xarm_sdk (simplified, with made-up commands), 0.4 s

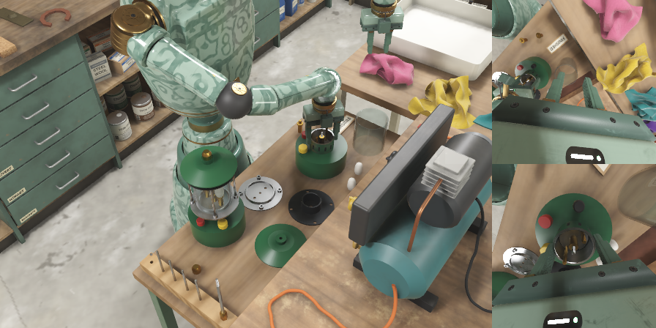R 426 74 107, 0 0 -100, 65 76 0, 71. L 458 302 309, 1 0 -100, 76 65 1, 36. Base. Camera 1049 -919 1209, -48 50 -72, 77 64 -6
right.set_servo_cartesian([426.0, 74.2, 107.3, -180.0, -0.3, 139.6])
right.set_gripper_position(551)
left.set_servo_cartesian([457.7, 302.4, 308.7, 179.7, 0.1, 130.5])
left.set_gripper_position(277)
base.move(0.0, 0.0, 0.0)

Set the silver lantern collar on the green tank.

right.set_servo_cartesian([425.4, 74.2, 105.7, -179.8, -0.7, 139.6])
right.set_gripper_position(659)
left.set_servo_cartesian([457.8, 302.4, 308.6, 179.7, 0.1, 130.5])
base.move(0.1, -0.1, 0.0)
